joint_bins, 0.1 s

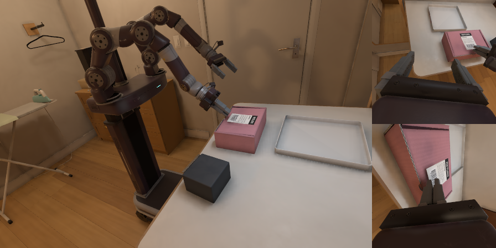R joints -30 29 50 78 46 -33 70, 563 1 108, 78 0 -62, 62 -1 78, 6. L joints 25 -19 82 79 97 34 50, 499 256 211, 74 -27 -61, -34 -94 0, 94. Torso joints 787. Base. Camera 828 -715 502, -50 72 -48, 86 47 -18

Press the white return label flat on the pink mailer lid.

133 140 114 122 141 142 111 0 128 129 128 127 128 128 128 255 128 128 128 128
